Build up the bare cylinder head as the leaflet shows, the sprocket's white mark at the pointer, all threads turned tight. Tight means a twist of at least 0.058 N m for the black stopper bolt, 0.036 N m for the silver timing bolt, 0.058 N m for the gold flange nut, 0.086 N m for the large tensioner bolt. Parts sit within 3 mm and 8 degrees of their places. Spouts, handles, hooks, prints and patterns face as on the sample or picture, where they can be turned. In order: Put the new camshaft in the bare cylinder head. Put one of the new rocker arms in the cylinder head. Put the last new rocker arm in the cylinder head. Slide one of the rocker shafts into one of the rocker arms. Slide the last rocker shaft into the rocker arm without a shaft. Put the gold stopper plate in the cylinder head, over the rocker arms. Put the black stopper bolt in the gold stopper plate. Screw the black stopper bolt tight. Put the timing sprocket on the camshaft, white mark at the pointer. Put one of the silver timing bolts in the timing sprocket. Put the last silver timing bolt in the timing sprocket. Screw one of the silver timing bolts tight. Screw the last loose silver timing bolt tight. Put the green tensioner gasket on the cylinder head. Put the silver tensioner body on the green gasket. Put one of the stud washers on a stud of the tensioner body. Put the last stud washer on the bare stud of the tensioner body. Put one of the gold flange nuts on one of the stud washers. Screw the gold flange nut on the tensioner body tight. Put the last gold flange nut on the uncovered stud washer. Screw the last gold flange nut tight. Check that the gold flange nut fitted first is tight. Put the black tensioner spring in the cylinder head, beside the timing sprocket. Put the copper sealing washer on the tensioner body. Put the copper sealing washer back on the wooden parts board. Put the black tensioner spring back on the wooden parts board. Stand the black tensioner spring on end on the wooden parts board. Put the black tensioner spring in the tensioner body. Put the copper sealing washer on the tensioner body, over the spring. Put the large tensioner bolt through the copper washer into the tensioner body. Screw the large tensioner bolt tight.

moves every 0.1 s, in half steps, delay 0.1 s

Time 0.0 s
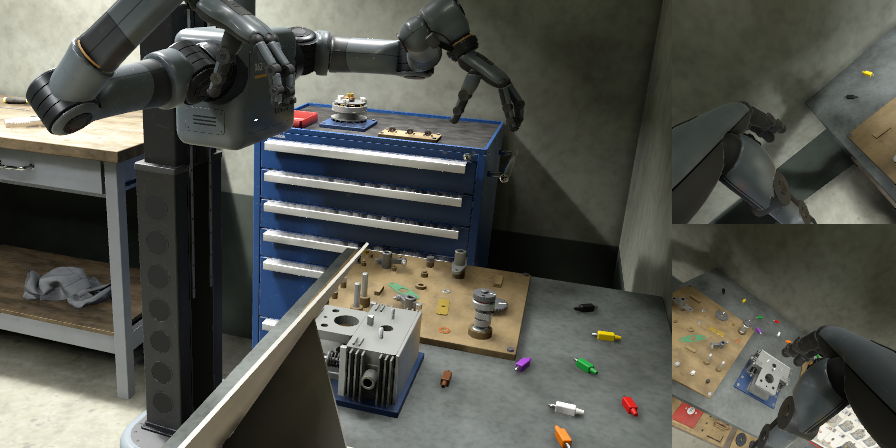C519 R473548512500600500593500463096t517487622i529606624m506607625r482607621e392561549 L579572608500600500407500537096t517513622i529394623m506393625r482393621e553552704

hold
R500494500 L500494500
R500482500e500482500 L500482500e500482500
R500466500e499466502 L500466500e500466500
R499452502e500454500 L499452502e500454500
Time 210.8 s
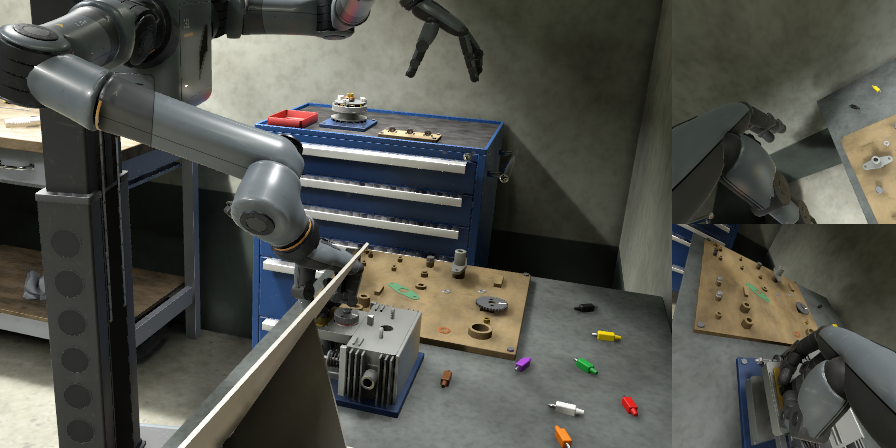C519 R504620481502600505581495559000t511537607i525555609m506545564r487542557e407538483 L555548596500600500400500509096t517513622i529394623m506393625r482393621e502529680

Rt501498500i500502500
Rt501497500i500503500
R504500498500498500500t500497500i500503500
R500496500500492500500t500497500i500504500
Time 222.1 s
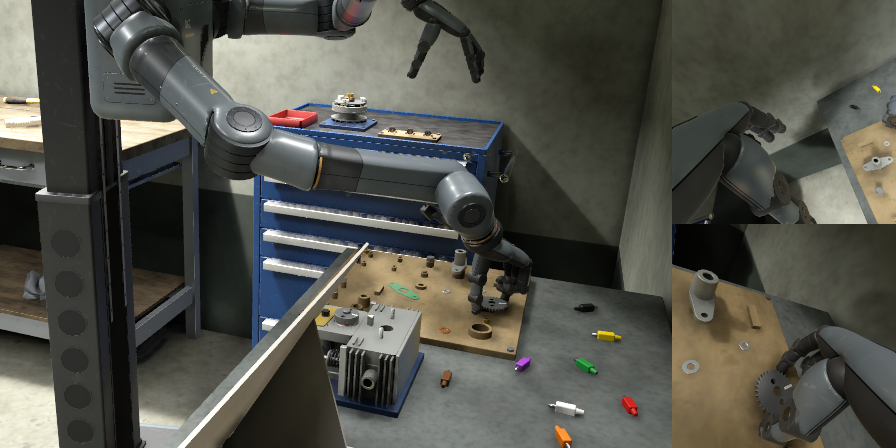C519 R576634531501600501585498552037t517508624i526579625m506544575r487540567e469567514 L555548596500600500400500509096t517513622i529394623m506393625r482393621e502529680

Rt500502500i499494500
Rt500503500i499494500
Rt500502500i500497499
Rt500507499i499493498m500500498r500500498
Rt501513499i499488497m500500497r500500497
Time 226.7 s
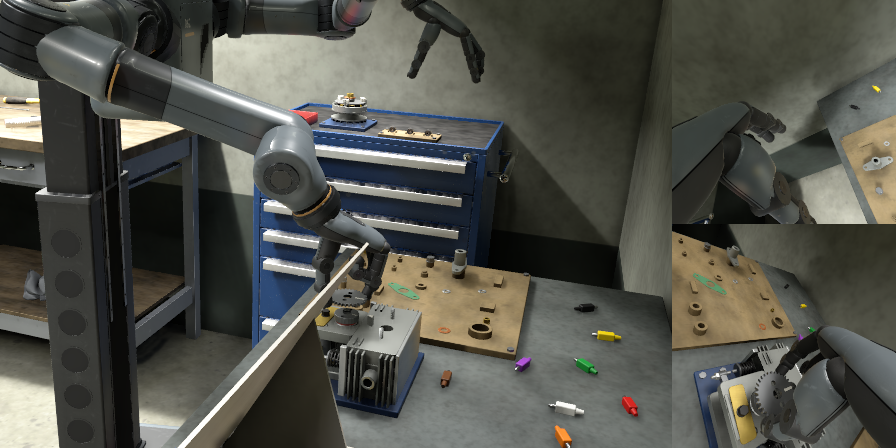C519 R513611478501600499593499536033t516510623i526573625m506545564r487542557e409529482 L555548595500600500400500509096t517513622i529394623m506393625r482393621e502529680

R500520500502500501500
R498520499
R500514500
R500508500
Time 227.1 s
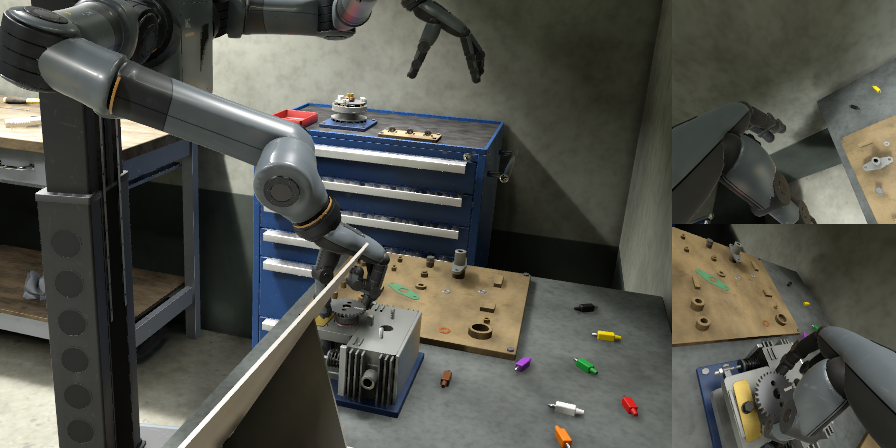C519 R513615478500600500593500537033t516510623i526573625m506545564r487542557e410533482 L555548595500600500400500509096t517513622i529394623m506393625r482393621e502529680

R500504500
hold
Rt504514499r500501499
hold
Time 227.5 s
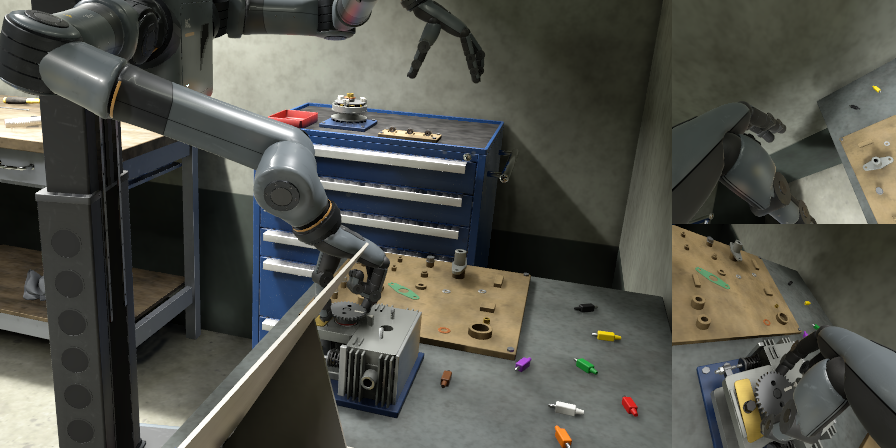C519 R513615478500600500593500537033t516510623i526573625m506545564r487542557e410534482 L555548596500600500400500509096t517513622i529394623m506393625r482393621e502529680

hold
Rt500507500i499493499
R499500502t499500500i500499500r500499501
Rt499499500i500501500
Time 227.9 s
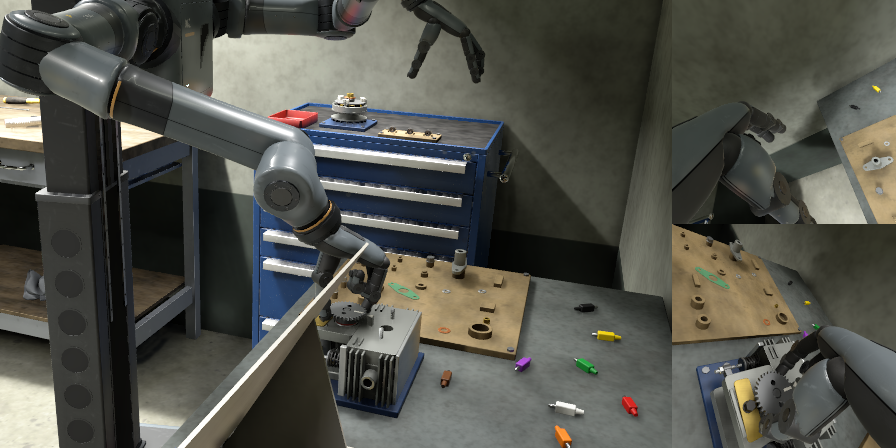C519 R513615478500600500593500537034t517509624i526574625m506545564r486543556e410534482 L555548596500600500400500509096t517513622i529394623m506393625r482393621e502529680

Rt499499500i500501500
Rt500498500i500502500
Rt500497500i500502500
Rt500496500i501509500m500499504r500499503
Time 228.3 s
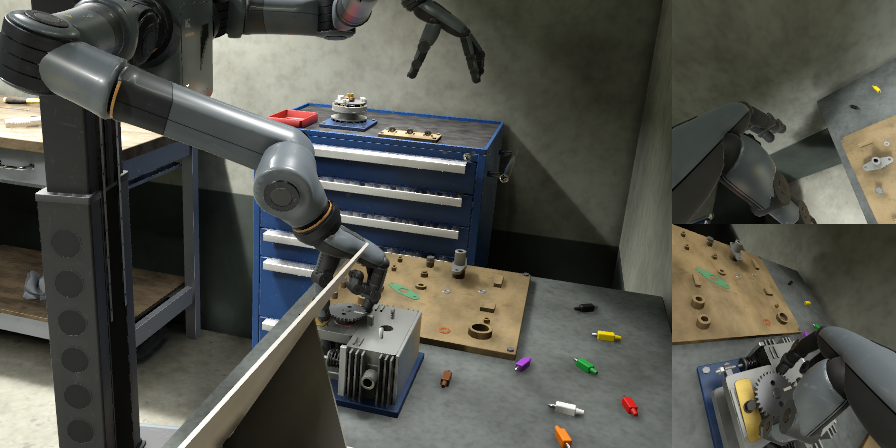C519 R513615478500600500593500537037t517507624i526576625m506545564r487542557e410534482 L555548595500600500400500509096t517513622i529394623m506393625r482393621e502529680

Rt500499500i501508500m500500506r500499505
Rt500502500m500500506r500498506
Rt500504500i500501500m500500506r500499506
R500498500t500503500m500499505
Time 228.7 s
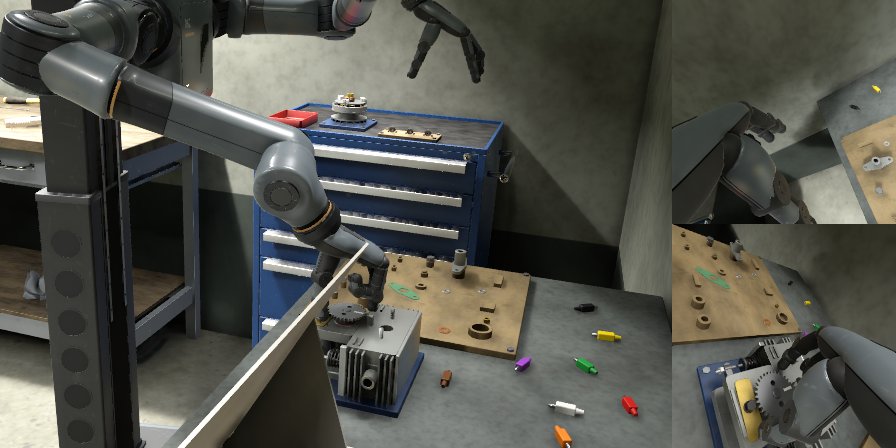C519 R513615478500600500593500537042t517506624i527584625m506545570r487540563e410534482 L555548595500600500400500509096t517513622i529394623m506393625r482393621e502529680

R500494500r500500503
R500486500m500500502
R499476502m500500501
R499470502
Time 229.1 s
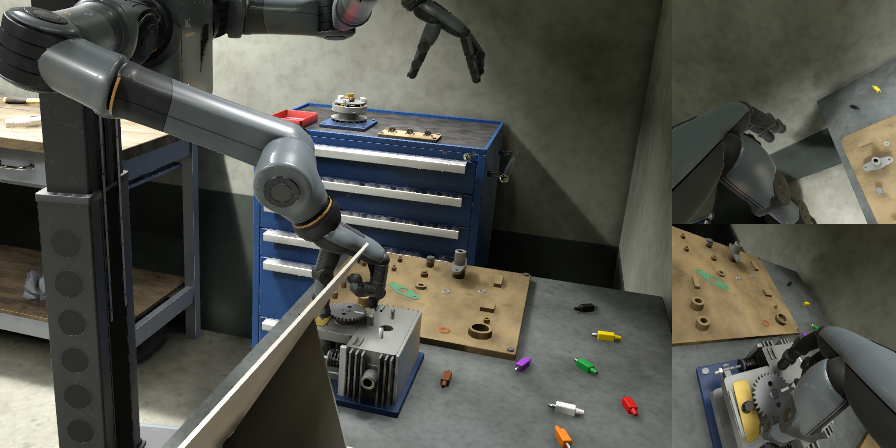C519 R513614478500600500593500537039t517508624i527584625m506544574r487540566e410533482 L555548595500600500400500509096t517513622i529394623m506393625r482393621e502529680

R499476502e503476500
R500484500
hold
R500498500
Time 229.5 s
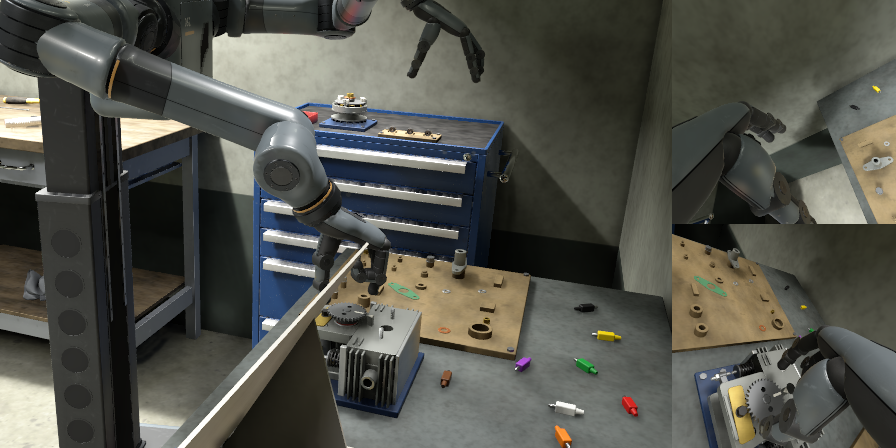C519 R513609478500600500593500537039t517508624i527584625m506544575r487540567e410528482 L555548596500600500400500509096t517513622i529394623m506393625r482393621e502528680

hold
hold
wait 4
Re496516499
R499498502e482544502
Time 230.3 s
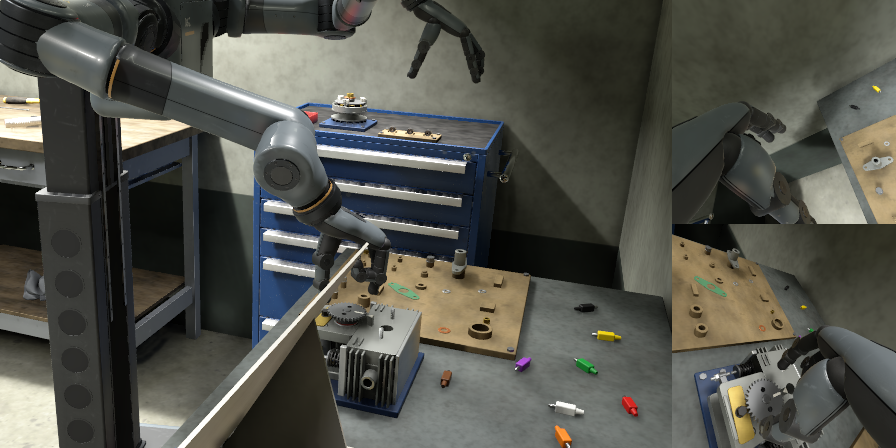C519 R513609478500600500593500537039t517508624i527584625m506544575r487540567e410528482 L555548595500600500400500509096t517513622i529394623m506393625r482393621e502528680

Re478564504
Re480574508
Re486578512
R502500501e490580517
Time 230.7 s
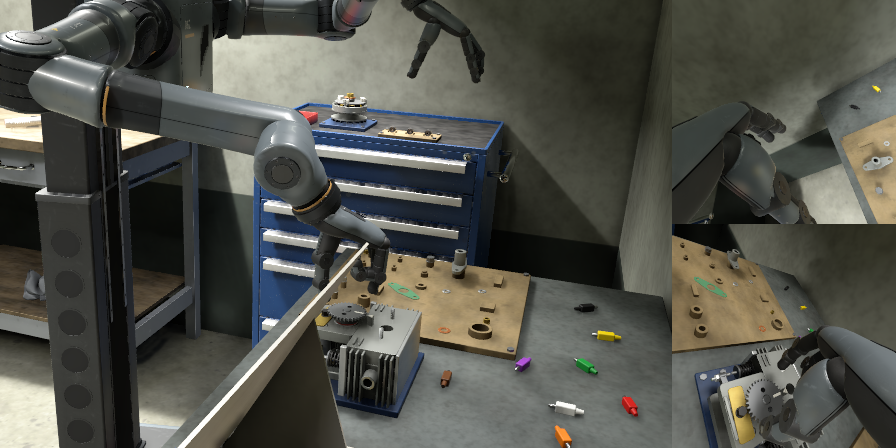C519 R512609478500600500593500537039t517508624i527584625m506544575r487540567e406540483 L555548595500600500400500509096t517513622i529394623m506393625r482393621e502529680

Re495580521
Re500578524
Re505572528
hold
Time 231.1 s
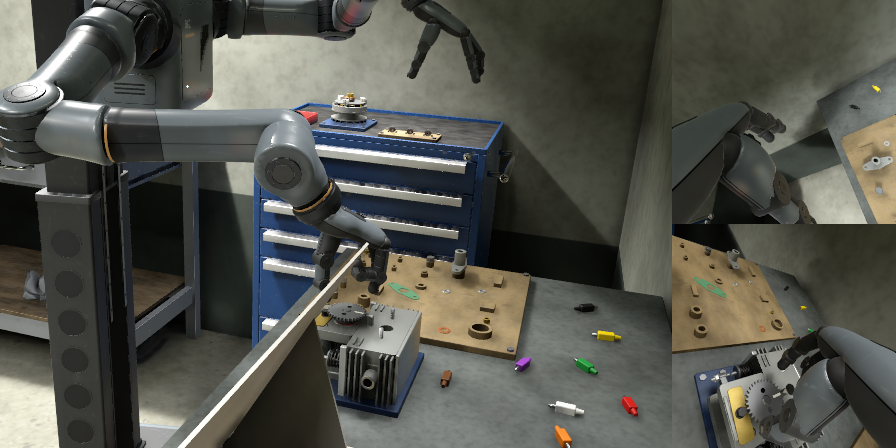C519 R513609478500600500593499537039t517508624i527584625m506544575r487540567e405557487 L555548596500600500400500509096t517513622i529394623m506393625r482393621e502529680

R500500500e503516507
hold
hold
hold
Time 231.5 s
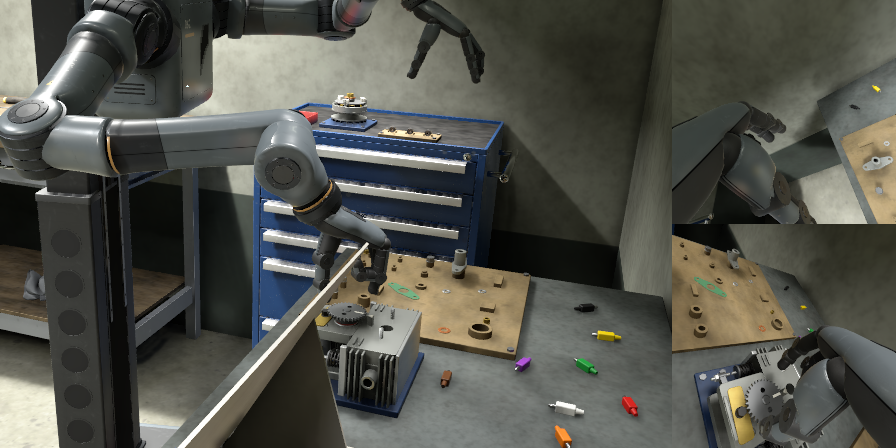C519 R513609478500600500593500537039t517508624i527584625m506544575r487540567e405563490 L555548596500600500400500509096t517513622i529394623m506393625r482393621e502529680

Ri500501500
Rt500497501i500504501
Rt500491501i501511501
Rt500484499i501516499
Rt500483498i501516498
hold
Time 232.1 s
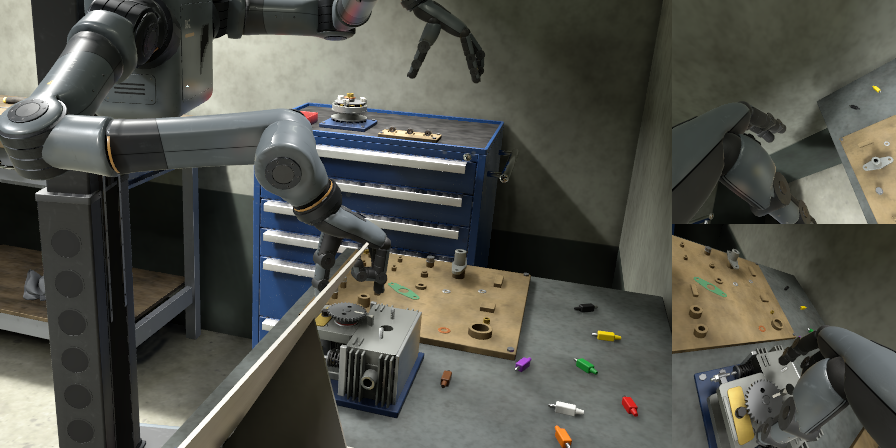C519 R513609478500600500593500537054t517499624i528595626m506544575r487540567e405563490 L555548596500600500400500509096t517513622i529394623m506393625r482393621e502529680

hold
hold
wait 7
R499492504
R499484512498498499500t500509502i499493502
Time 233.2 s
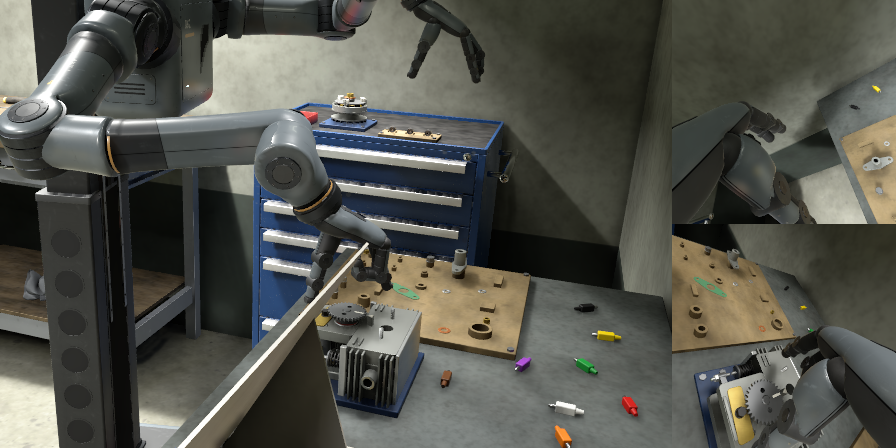C519 R513609478500600500593500537070t517488622i529605624m506544575r487540567e405563490 L555548595500600500400500509096t517513622i529394623m506393625r482393621e502529680

R497480532498496499500t500515502i499488502
R494478554497496498500t500516498i498486500
R493484576496494499500t500512493i499490497
R493496590496492499500t500511486i499491491
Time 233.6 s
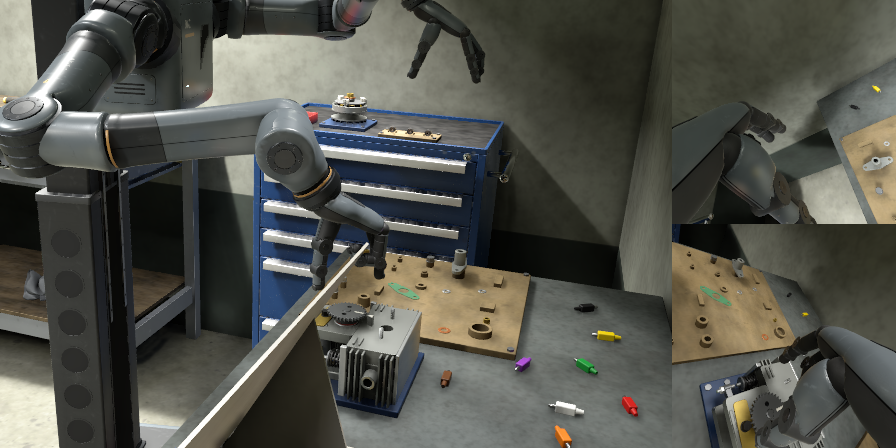C519 R512605484501600498592499539050t517502623i528593626m506544575r487540567e403562490 L555548595500600500400500509096t517513622i529394623m506393625r482393621e502529680

R492506597496492499500t500511487i499489485
R492510597496494499500t500511491i499489487
R492514595495494497500t500511497i499490493
R492522595495492497500t500510499i499490498
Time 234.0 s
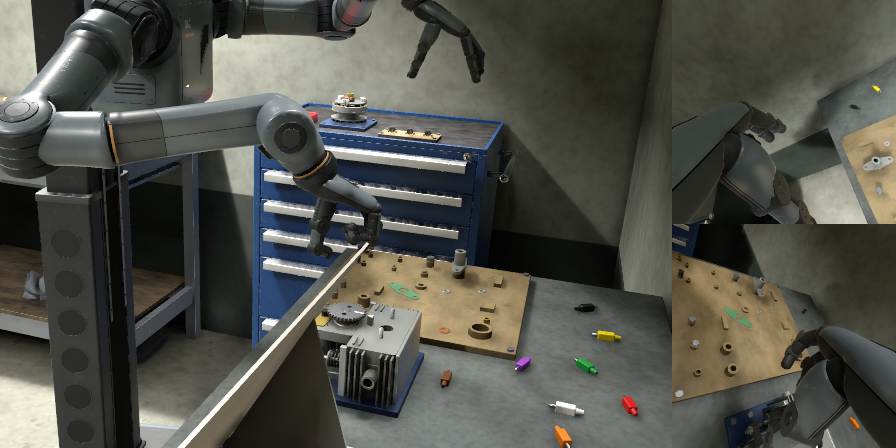C519 R511605504502600494590501543028t517516609i527578611m506544575r487540567e400563491 L555548596500600500400500509096t517513622i529394623m506393625r482393621e502529680

R491530592497492498500t501511500i499488500
R492538587497492498500i499490500
R493552579495492497500i499495500
R495562565495494497500t500497500
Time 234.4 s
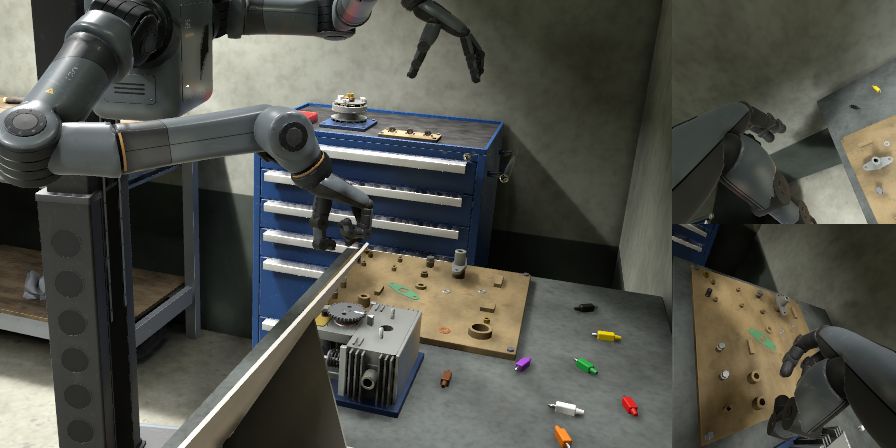C519 R509611524504600491588500548008t518529608i526564609m506544575r487540567e400567493 L555548596500600500400500509096t517513622i529394623m506393625r482393621e502529680

R497568547497494498500t500496498i500496498m500500499r500500499
R496568529497494498500t500499500i500499500m500500501r500501500
R497552515t500503500m500500501
R498530506i500501501r500500501
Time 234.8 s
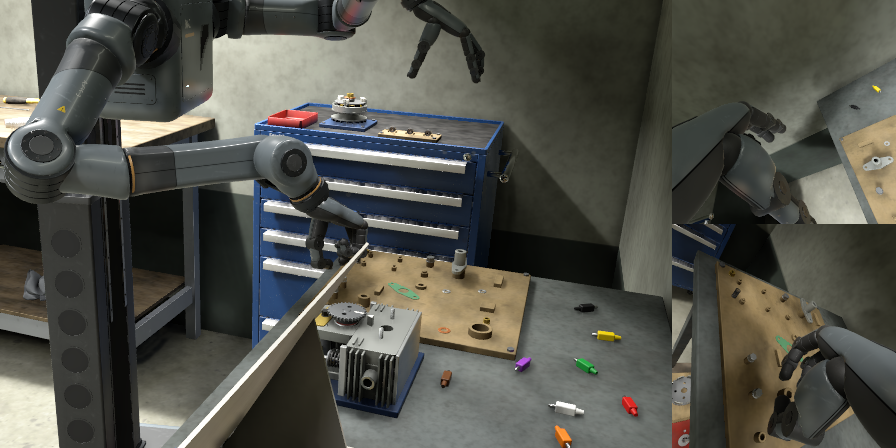C519 R509625534507599488585501552008t518527607i525560608m506544574r487540566e401575498 L555548596500600500400500509096t517513622i529394623m506393625r482393621e502529680

R499512502t500501499i500498499m500500499
R500504500t500504498i499494498m500500497r500500498
Rt499500500i500499500m500500499r500500499
Rt499501501i500502501m500500501r500500501
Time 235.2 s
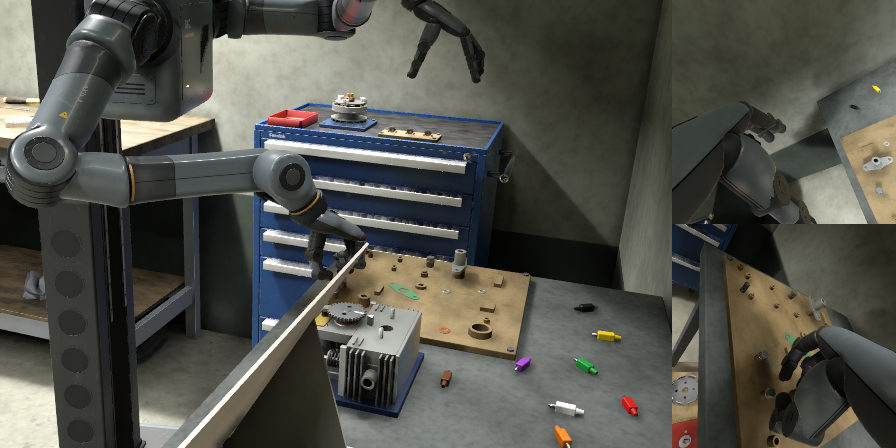C519 R508629535507599488585500552004t518531607i525559608m506544574r487540566e401576499 L555548595500600500400500509096t517513622i529394623m506393625r482393621e502529680

Rt500500501r500500501
R498504499499498502500
R498508499499496502500i500501500
R498516499500496500500
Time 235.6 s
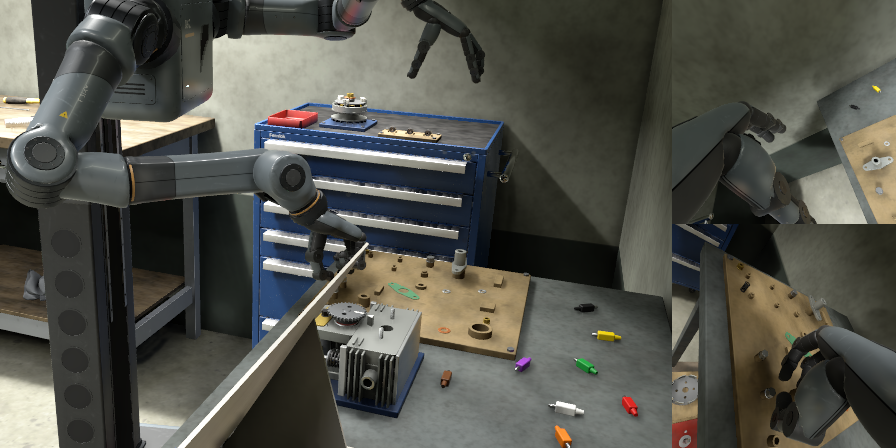C519 R508630535507599487585501553004t517532608i525561609m506544575r487540567e401576499 L555548596500600500400500509096t517513622i529394623m506393625r482393621e502529680

R500520500
R499518502500498500500
R500510500
hold
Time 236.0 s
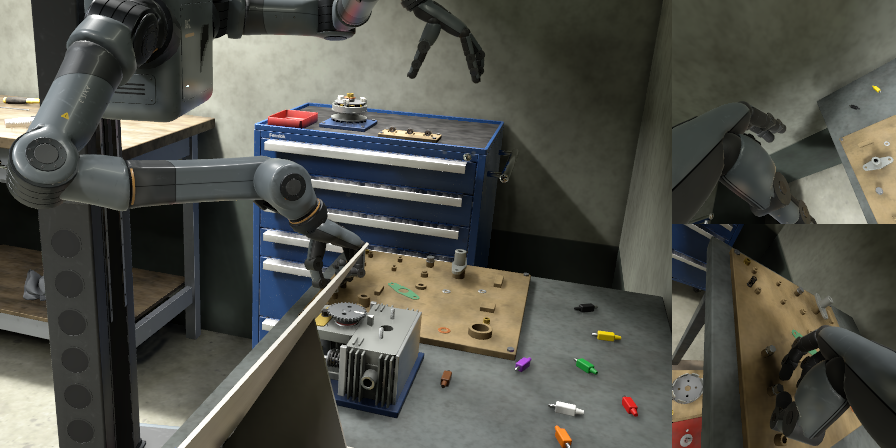C519 R508633535507599487584501555004t517532608i525561609m506544575r487540567e402576499 L555548595500600500400500509096t517513622i529394623m506393625r482393621e502529680

R500502500
Rt500503500i500497500
Rt500505500i500495500
hold
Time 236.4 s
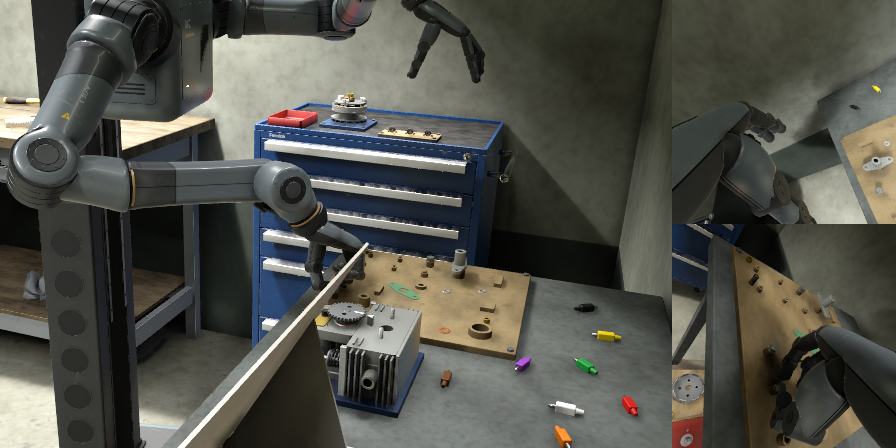C519 R508634535507599487584501555003t517532608i525561609m506544575r487540567e402577499 L555548596500600500400500509096t517513622i529394623m506393625r482393621e502529680

Rt500503500i500495500
Rt500498500i500499500
Rt500500499i500498499m500500499
Rt501502498i500497498m500500497r500500497
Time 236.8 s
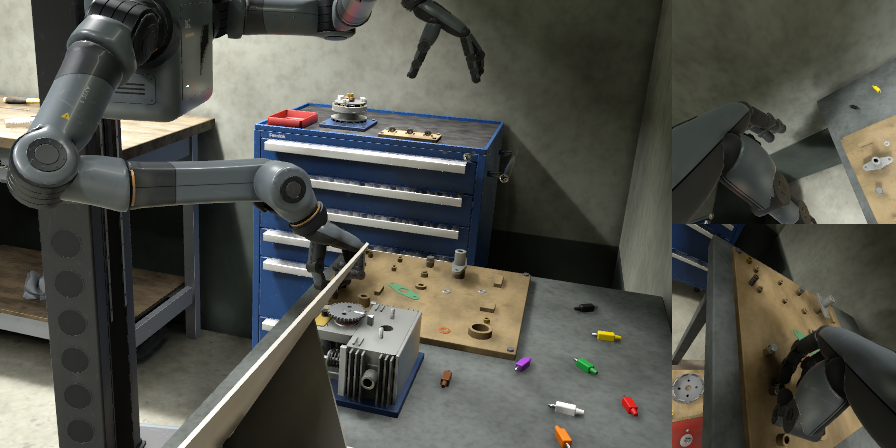C519 R508634535507599487584501555000t517535608i525556609m506544575r487540567e402577499 L555548596500600500400500509096t517513622i529394623m506393625r482393621e502529680

R500498500
R500492500t501504499i500496498m500500497r500500497
R500482500m500500497r500500497
R497476500m500500497r500500497
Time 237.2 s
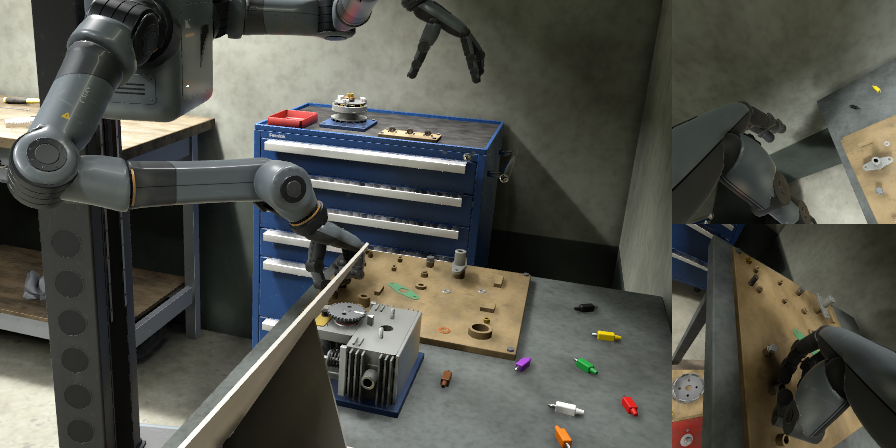C519 R508634535507599487583501555000t517535607i525556609m506544572r487541564e402576499 L555548596500600500400500509096t517513622i529394623m506393625r482393621e502529680

R499478502m500500497r500500497
R500482500m500500497r500500497
R500490500
Rm500500497r500501498
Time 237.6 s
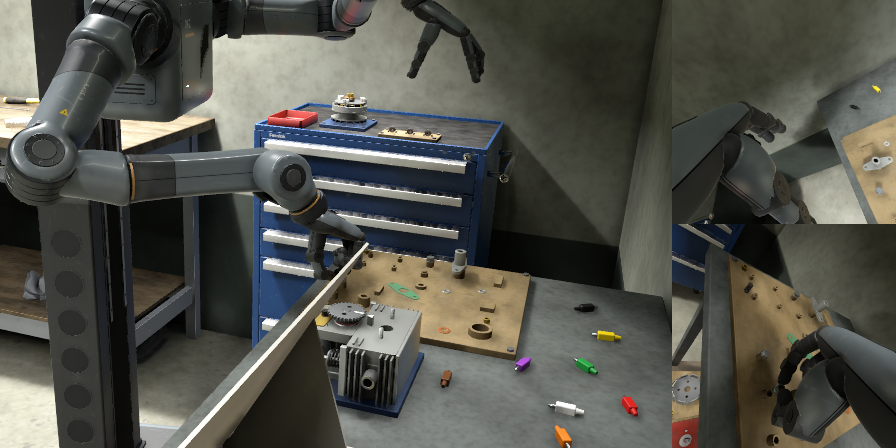C519 R508629535507599487584501555000t517535608i525555609m506544568r487541560e402575498 L555548596500600500400500509096t517513622i529394623m506393625r482393621e502529680

R500500500
hold
R500498500m500501499r500501499
R500488497
R500474493500502500500
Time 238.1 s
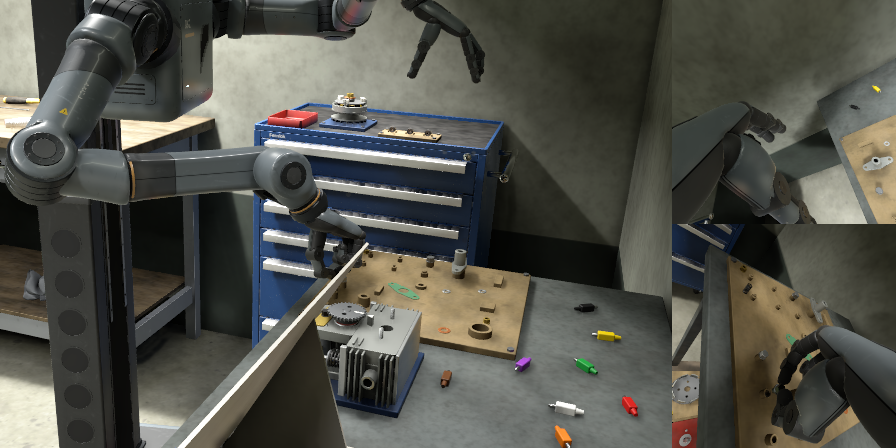C519 R508629535507599487584501555000t517535608i525555609m506544565r487542558e402575498 L555548596500600500400500509096t517513622i529394623m506393625r482393621e502529680

R503452482502504501500
R504434466500506503500
R505432445500506503500e499462477
R508442427502506504500e497464480
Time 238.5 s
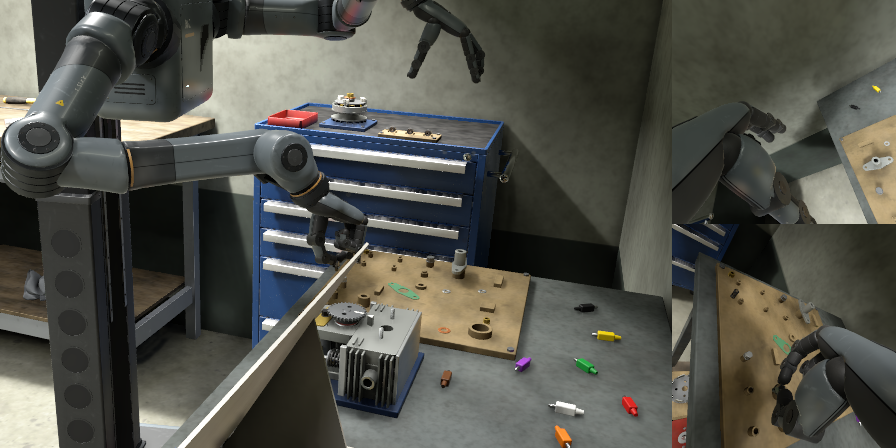C519 R509619531506599488585501553000t517535608i525555609m506545564r486542557e402570494 L555548596500600500400500509096t517513622i529394623m506393625r482393621e502529680

R510456414502506504500
R508468405502508504500
R510476402502508504500t501505497
R512482400500506503500i500496498m500500499
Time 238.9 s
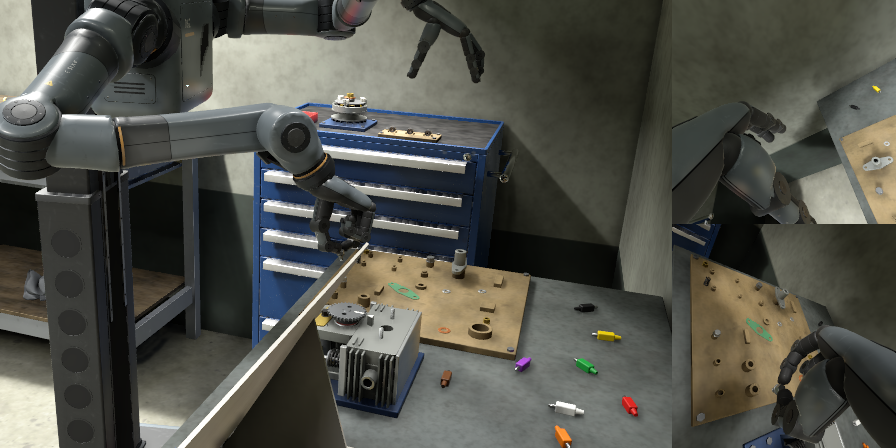C519 R510609513503599489587503549000t517535608i525555609m506545564r486542557e401563491 L555548596500600500400500509096t517513622i529394623m506393625r482393621e502529680

R511488398500506503500
R510496399500508503500t501506497i500495497
R509508411500508503500i500494497r500501499
R506516426500506503500
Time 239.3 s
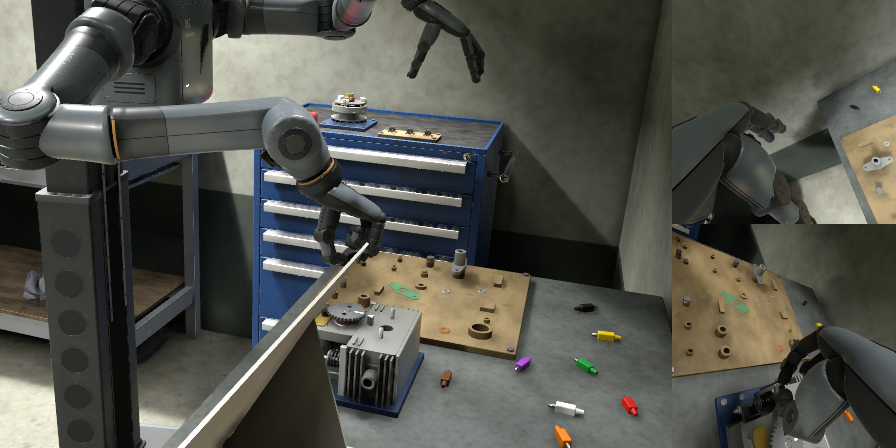C519 R512607492500600491590504544000t517535607i525556609m506545563r486542557e403559489 L555548596500600500400500509096t517513622i529394623m506393625r482393621e502529680

R503520453
R502516477499502502500
R500508493
R500502500
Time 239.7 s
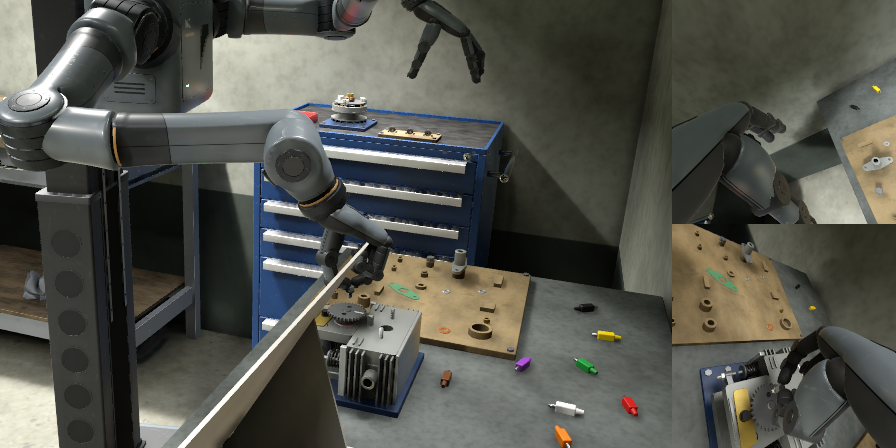C519 R513610480498600491591505542000t517535607i525556609m506545563r486543556e406560488 L555548595500600500400500509096t517513622i529394623m506393625r482393621e502529680

hold
hold
R499504502498500499500
R499508502497500498500
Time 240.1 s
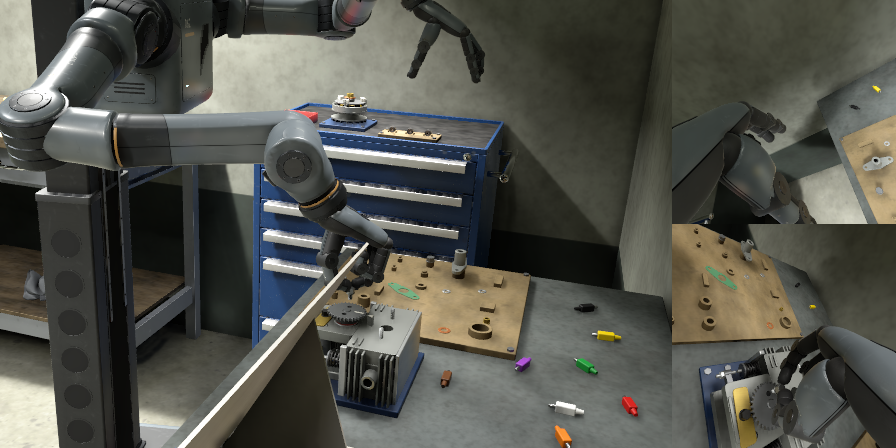C519 R513611480498600491591506541000t517535607i525556609m506545563r486543556e406560488 L555548596500600500400500509096t517513622i529394623m506393625r482393621e502529680

R499512502497500498500
R499512502497500498500
R499510502
R502506501
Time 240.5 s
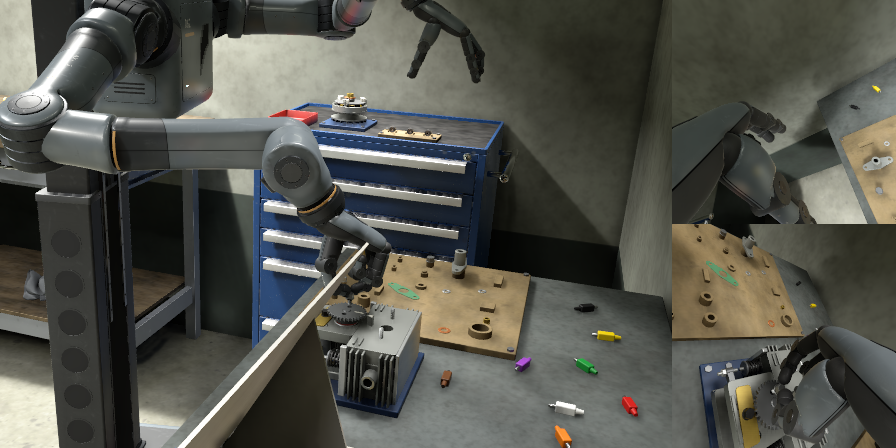C519 R513613480499599489591505541000t517535607i525556609m506545563r486543556e405561489 L555548596500600500400500509096t517513622i529394623m506393625r482393621e502529680

hold
R500500500
hold
hold
R500502500
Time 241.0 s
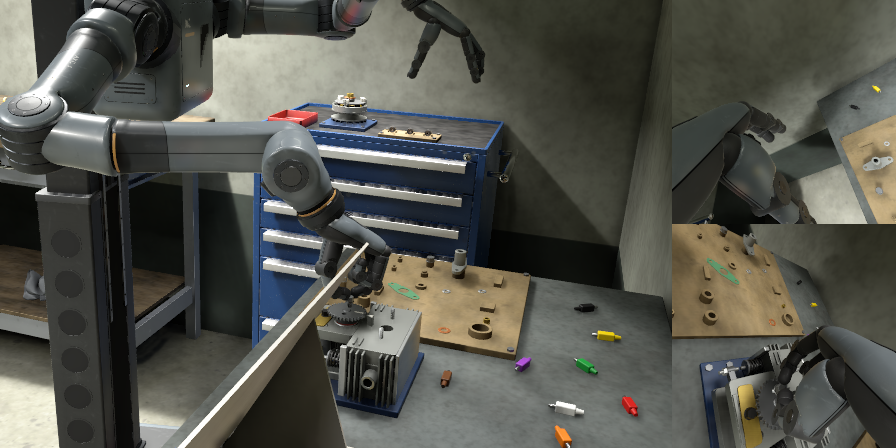C519 R513614480500599488591505541000t517535607i525556609m506545563r486543556e405561489 L555548595500600500400500509096t517513622i529394623m506393625r482393621e502529680

R500504500
R500504500
R500504500
hold
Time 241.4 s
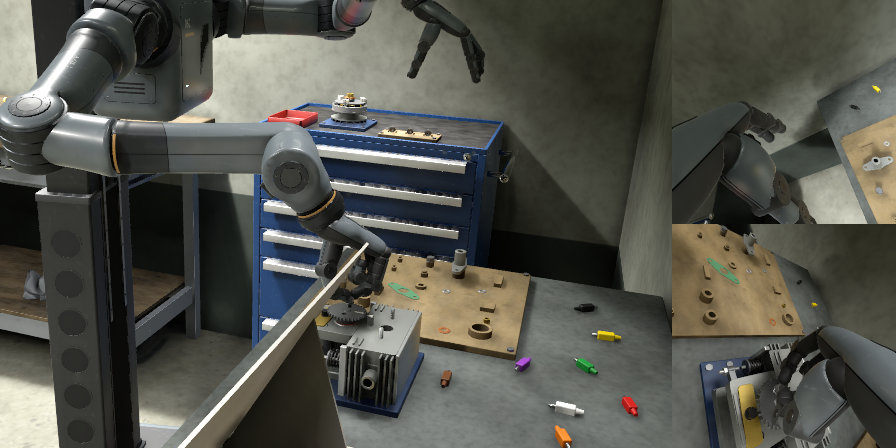C519 R513614480500599488591505541000t517535607i525556609m506545563r486543556e405561489 L555548596500600500400500509096t517513622i529394623m506393625r482393621e502529680

hold
hold
hold
R500500500
